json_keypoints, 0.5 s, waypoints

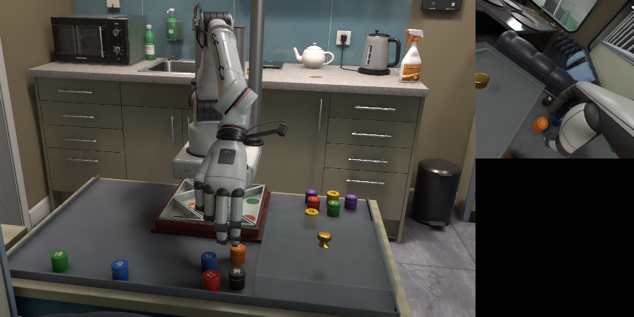R 778 205 863, 2 -1 -100, 100 -1 2, 42, tips 21 35 177, 34 98 178, 9 98 178, -14 57 93, -31 55 84. Base. Camera 1637 336 1363, -93 -13 -36, -15 99 2
{"arm": {"points": [775.9, 206.0, 983.1, 746.6, 205.5, 862.6, 808.8, 204.6, 863.6], "thumb": [21.2, 34.7, 176.7], "index": [33.6, 98.3, 178.2], "middle": [8.9, 98.3, 177.9], "ring": [-14.0, 57.5, 92.8], "little": [-30.7, 55.3, 84.2]}, "base": [0.0, 0.0, 0.000]}

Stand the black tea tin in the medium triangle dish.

{"arm": {"points": [871.5, 232.8, 974.4, 840.2, 234.1, 854.4, 902.5, 232.1, 854.3], "thumb": [20.9, 34.5, 176.2], "index": [33.6, 98.4, 178.1], "middle": [9.0, 98.4, 177.9], "ring": [-14.0, 57.5, 93.9], "little": [-29.8, 55.4, 83.9]}, "base": [-0.1, 0.0, 0.000]}
